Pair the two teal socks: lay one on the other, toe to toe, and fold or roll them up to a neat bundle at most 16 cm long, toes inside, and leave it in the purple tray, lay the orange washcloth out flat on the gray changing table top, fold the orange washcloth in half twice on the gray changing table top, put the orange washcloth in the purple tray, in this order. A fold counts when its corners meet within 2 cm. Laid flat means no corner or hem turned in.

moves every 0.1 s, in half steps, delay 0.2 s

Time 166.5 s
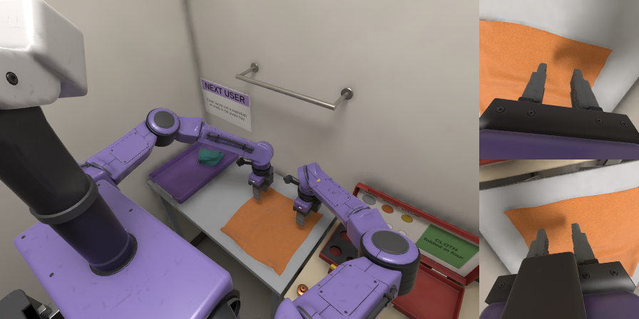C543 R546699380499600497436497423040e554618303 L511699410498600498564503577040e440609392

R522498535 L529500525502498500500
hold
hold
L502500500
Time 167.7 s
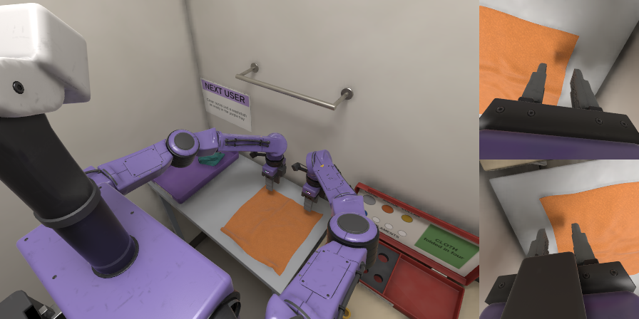C543 R553699390499600498436498423040e548622310 L520699417498600499563502578040e448618386

Re506514498 L500500500
hold
hold
hold
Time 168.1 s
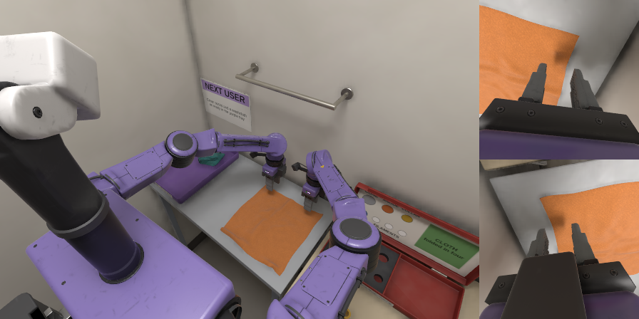C543 R553699390499600498436498423040e549624309 L520699417498600499563502578040e447620387

hold
R500534500 L500532500
R500564502 L500562500498502498500
R500582502 L500582500
R502576504500498500496 L502576502498502498496
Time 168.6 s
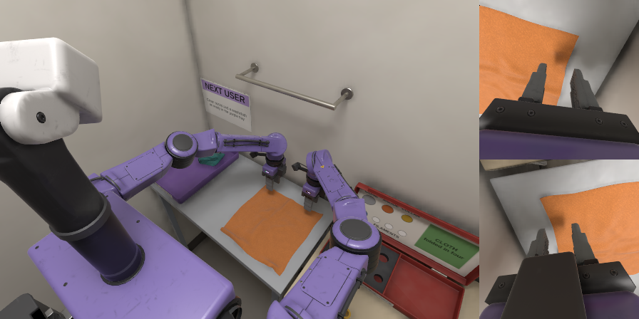C543 R553701390499600498437498423040e548627310 L520701417498600499563502578040e448622386

R500554502 L500554502
R500530500500498500488 L500530500500500500488
R498512496 L498512498
R496510494500500500490 L496508494502500500490
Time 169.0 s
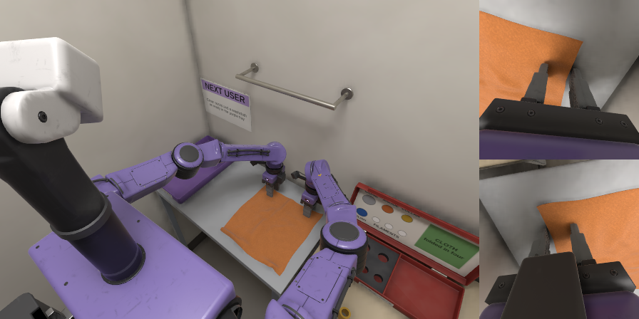C543 R553712391499600498437497422026e544632312 L520712417499600498564503577027e450629382

R496510492 L496508494
R496510492500502500492 L496508494500500500492
R493510490 L494508492
R496510492500500500495 L494508492498500500495
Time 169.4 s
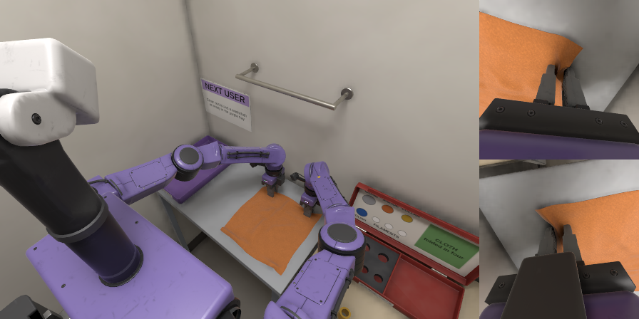C543 R552712390499600498437498422007e545632311 L519712416499600498564502577010e449628384

R493510490 L493508490500500500495
R495508490 L494506492
R496490492 L494490494
R498474494 L496474496
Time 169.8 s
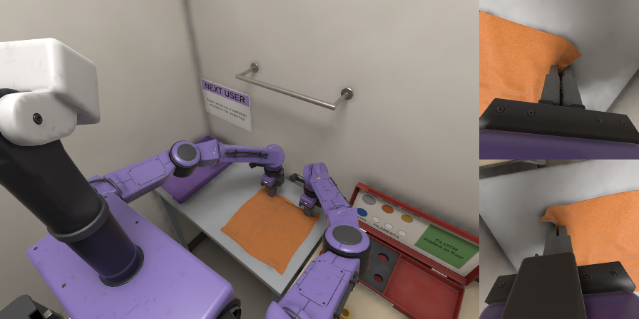C543 R551712388499600499437498422003e547631310 L519712415499600499564502577008e447626386

R500472498 L498470498
R500476500
hold
hold
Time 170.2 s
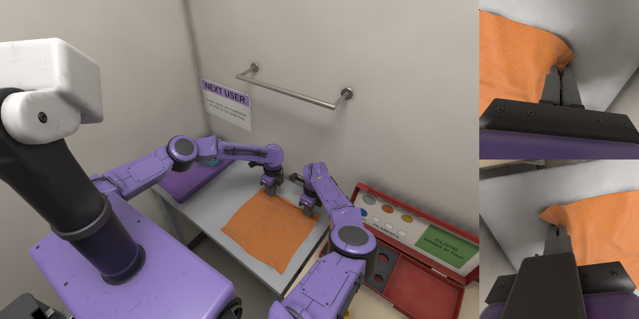C543 R551709388499600498437498422002e549629308 L518708415499600499564502577007e445623388

R500500500
hold
hold
R487466485502500498500 L487466485
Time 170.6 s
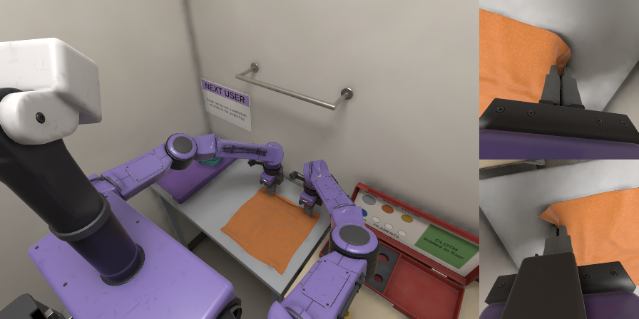C543 R551708388498600498437498422002e549629308 L518708415499600498564502577007e445622388

R472434467 L472434469502500498500
R455408448506502496500 L455406450506500496500e424394550
R441400433510502493500 L441398433510502492500
R430404419513502487500 L428404420515502487500
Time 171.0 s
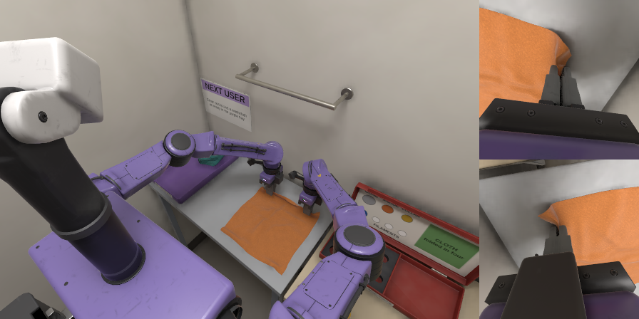C543 R549703386500600499437499422002e554624304 L516703412500600499564501577007e440614392

R419416410517502485500e554454413 L419416410517502485500
R415444402521502481500 L413446402521502483500e408394509
R413476398523502481500 L411476400523502481500e424416500
R417518404525502479500 L415520404523502479500e452444494
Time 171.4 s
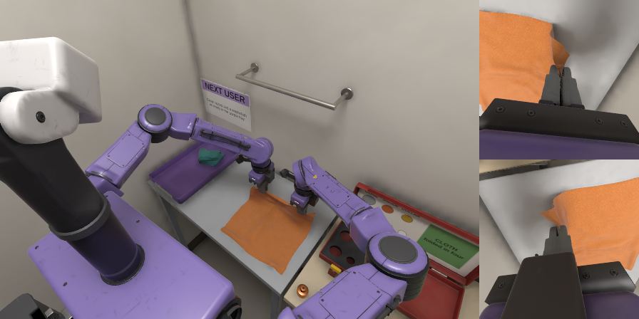C543 R538689374506600507437510423002e563616291 L506688401507599508564490576007e425595396

R424554414523502481500 L421552412521502481500e482468493
R430576421523502483500 L430576419519502481500e508494494
R434586427521502483500 L436584425519502483500e524516499
R441580433519500485500 L442582431515502485500
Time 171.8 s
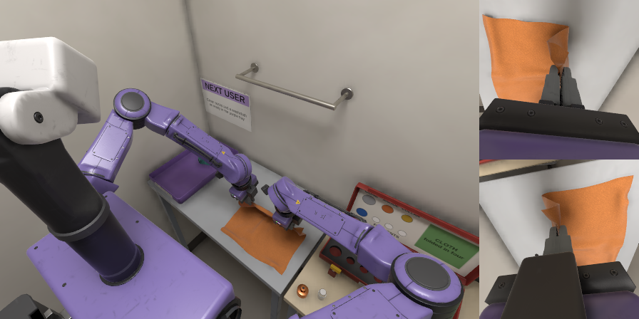C543 R526691359518596520438527426002e566618284 L493691386518596521562473573007e420588396

R447570441515500489500 L449570439513502487500
R462546460 L464548458
R479526477
hold
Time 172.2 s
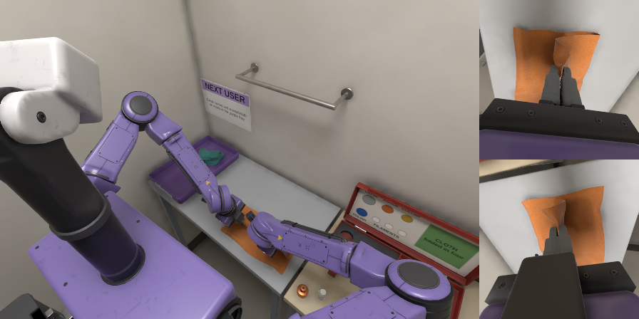C543 R517703349525592529440539430002e565623285 L484703376525592529561462570007e424593396

hold
hold
hold
R489514487502500498500 L489516487502500498500
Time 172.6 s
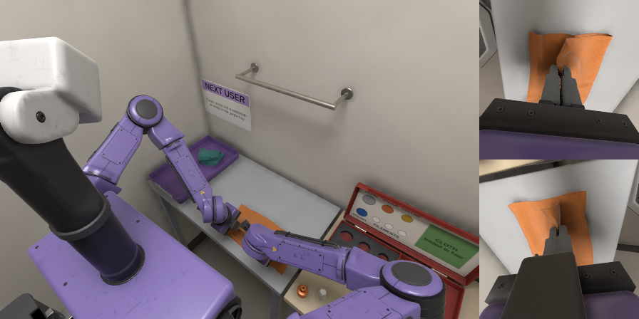C543 R515705347526592530440540430002e565624285 L482705374526592530560460569007e425594396

R479528475504500496510 L479528475504500498505
R477528473504500496500 L477528471504500498500
R483516479504500496511 L483514479504500498512
R489502487 L489502487502500498500
R491492488500500500507 L492494490500500500506
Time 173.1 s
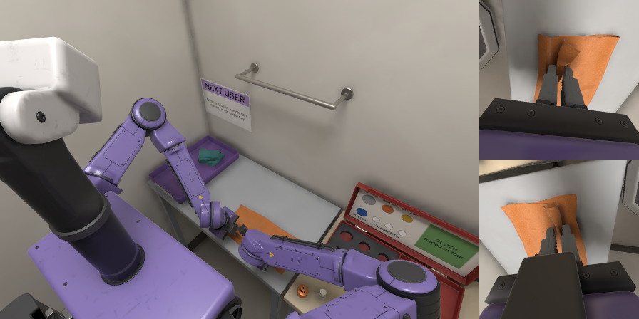C543 R512709344527591532441542431024e564626287 L480709371527591531560458569024e427597396

R487472485498500502500 L485474483498500502500
R483450479492500506509 L481450479492500506510
R485430481477500519500 L483430485479500521500e454432492
R492422490462500532500 L490420491464500534500e441428491
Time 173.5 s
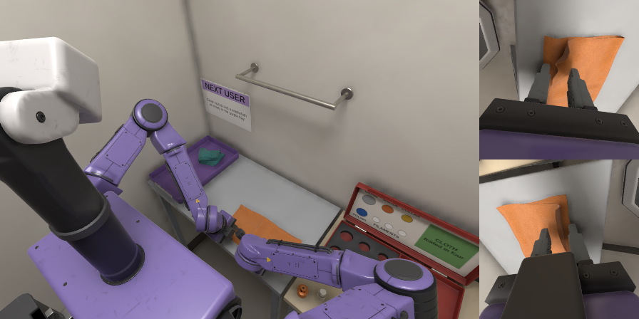C543 R511706341527591531441541431040e564624287 L478706369527591531560459569040e426594396

R496436498464500532500 L500436496464500532500e450446495
R500460504475500523500 L506458496473500519500e470468496
R500482502 L506482498e486488499
L504494498494500502500e494496500
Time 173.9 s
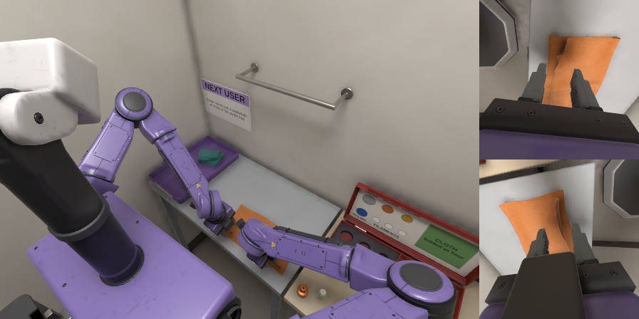C543 R509696340513598515436520426040e566620282 L476696367512598515564480574040e419585395

L500498500e498498500
hold
hold
R510504507494498504495 L507504512496512504495
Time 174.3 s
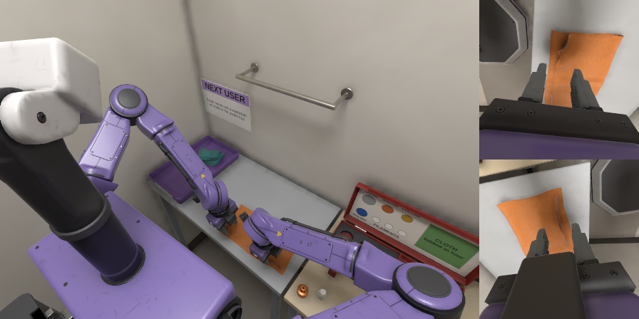C543 R509695340511598513436517425040e567619282 L477695367511598513565483574040e418585395

R519508513490494507490 L513508521492524508490
R529510519487490511500 L520510533489536513500
R531512520485488513492 L522514537487540517492
R537520524483486513500 L524520543487546519500
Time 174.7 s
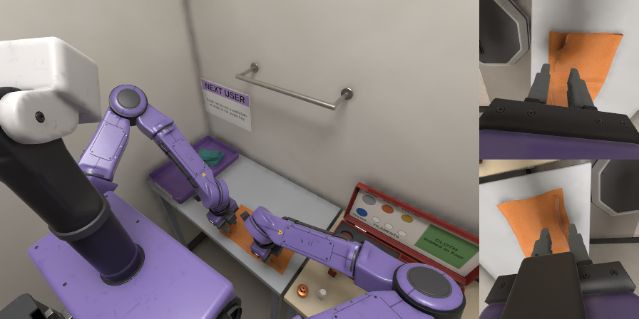C543 R511695341509599510437514424030e567620281 L478695369510599510570486570030e417587396

R539528524483486513496 L524530545487548519495e507556520
R533544522485488511500 L524544537489540515500
R525558519490492508496 L519558527492526508497
R515568515494496504500 L515568517496514504500
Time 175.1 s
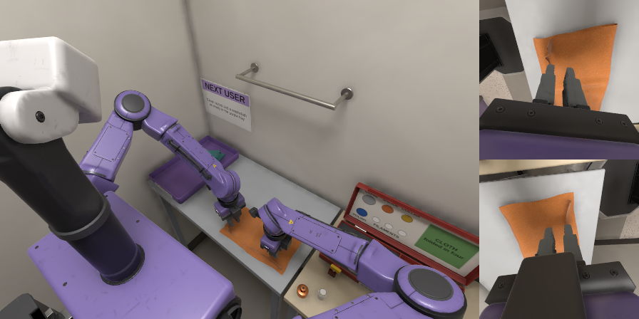C543 R517700345501600501443501418018e567621282 L482699376500600501587499549017e418594399

R510570509 L510568509
R504554504 L506554504
R500536500 L500534500
R496516494 L494518496
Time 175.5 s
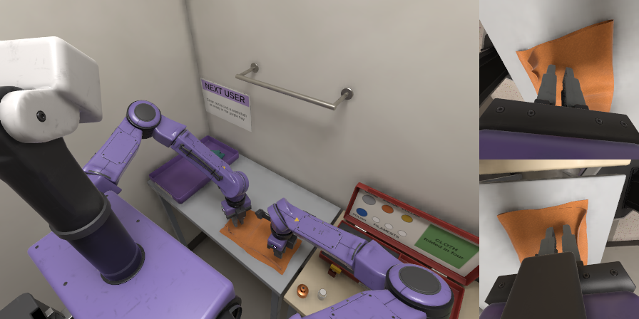C543 R519710347499600498444498417014e565626284 L484710379498600499590502544014e423602399

R491506488502500500515e501512490 L488506493500500500514e490506505
R489504483 L482502491e488502505
R487504481500500500528 L480502491500500500524
R487504481 L480502491
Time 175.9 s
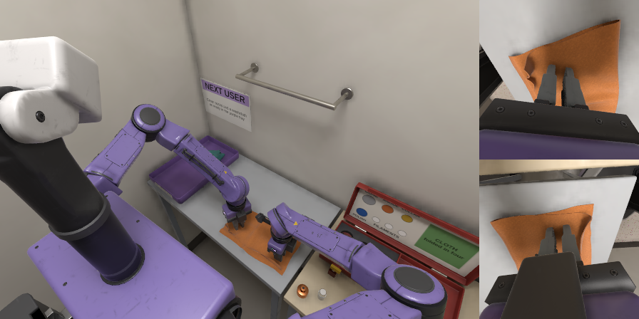C543 R518711346499600499444499417029e565627283 L483712378498600499590502544029e423603400

R487504481498500500515 L478502491500500500515
R487504477 L477502489
R487502479498500500514 L477502489500500502515
R489500481 L480498491
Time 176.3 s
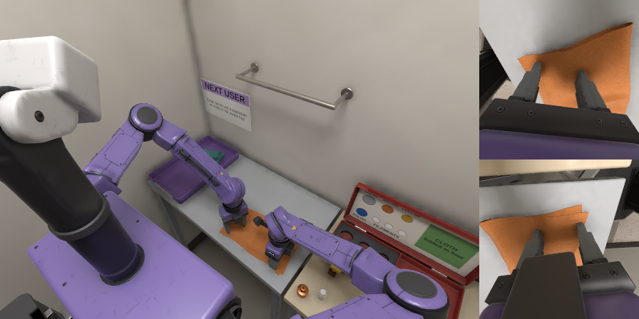C543 R517711343500600499444499417058e566627282 L480712376499600500590501544057e421602400

R489492483 L482492493498500502497
R489472483 L482470493
R487446481500500502478 L482446491500500500490e468464500
R487420481 L479420489500500500481e458450496
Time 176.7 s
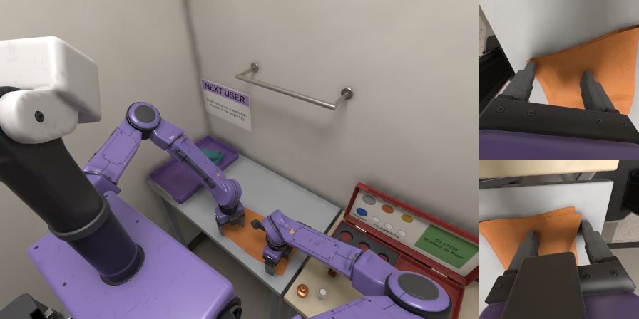C543 R515711340500600498444498417072e566627281 L476711375498600499590502544069e419600400

R487408479 L479410487e452444494
R491428484 L484428491e462456494
R493458490
R498484498
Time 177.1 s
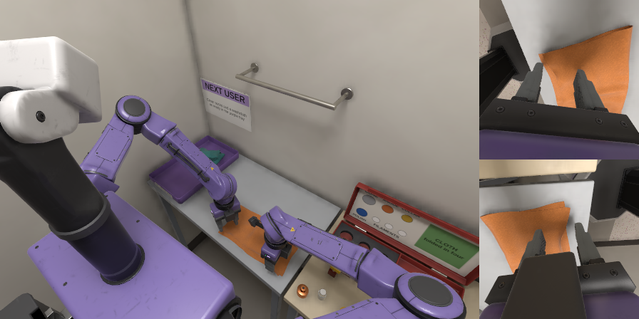C543 R513698337499600499444499417050e568621278 L473698373499600499590502544050e412593399

hold
hold
L500498500
hold
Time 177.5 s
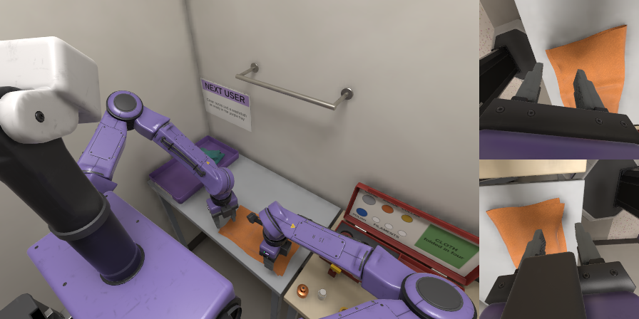C543 R513696337499600499444498417050e568620278 L473696373498600499590502544050e411591399

hold
hold
R513500513500474500490 L516496509500516500500
R525500527500446500481 L533490518500532498500
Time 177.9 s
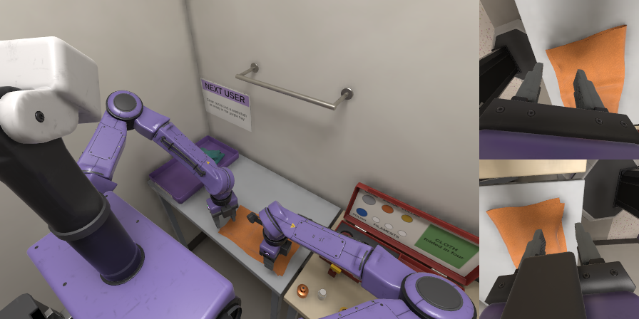C543 R513696337499600498444498417050e568620278 L473696373498600499590502543050e411591399

R536500540500422500500 L547488528500546498500
R542500546502414500493 L552486531500552498500
R542504546502410500500 L554488531500554498500e520524503
R542504546502410500497 L554488531500554498500e520526503
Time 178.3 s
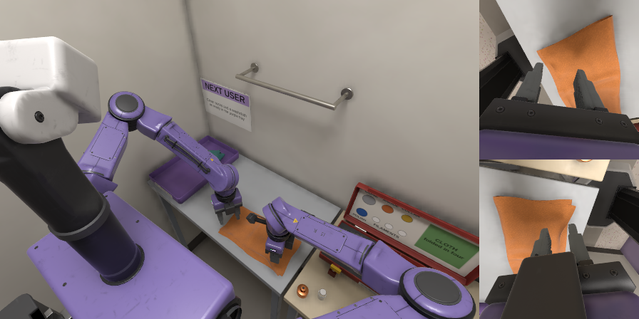C543 R517696342499600498474498403024e567617280 L479694376499600499597502525050e413593399

R542510544502410500500 L554490529500554498500e522528503
R542514546502410500500 L556492529500554498500e524528503
R542520546502410500500 L554496531502556498500e528528501
R542524546502410500500 L554496531502554498500e526530501
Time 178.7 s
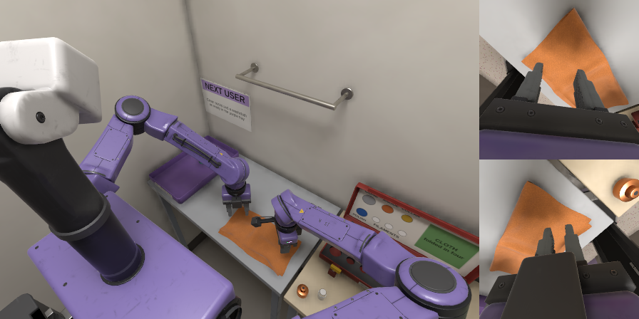C543 R524698350500600499528499404021e566614283 L488692382499600499600501492050e416597400

R542528546502408500500 L554498531500554498500
R540534544502412500500 L552498529500552498500
R534550536502430500500 L541500524500542498500
R523562525500454500500 L529500515500528498500
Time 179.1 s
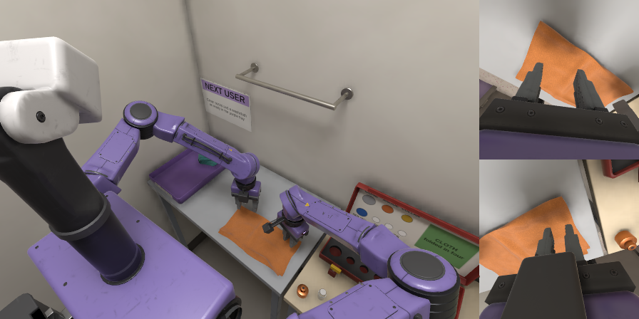C543 R530701356500600500565500424021e565614287 L495692386499600500594501467050e421602400

R513554511500476500500
R504536504 L506500504
R502516504
R504508506502498500497e498510504
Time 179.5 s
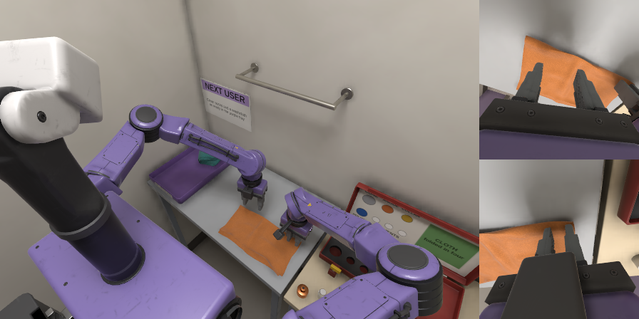C543 R533710359500600500579500439021e563618290 L499692388500600500590500455050e423603399

R507502510500500500509e498510502
R509500512500500500500
R509500512
R509500512 L500500500500502500500
